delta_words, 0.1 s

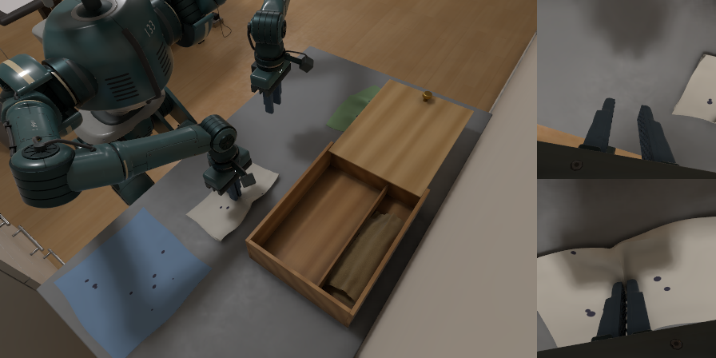R -127 722 489, 4 100 -3, -60 0 -80, 4. L -26 614 688, 0 100 1, -49 1 -87, 28. Base. Camera 739, -5 80 59, 100 6 0

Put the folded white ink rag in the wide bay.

R left 1 up 14 tipaway 0 close 4 L right 0 B500500500
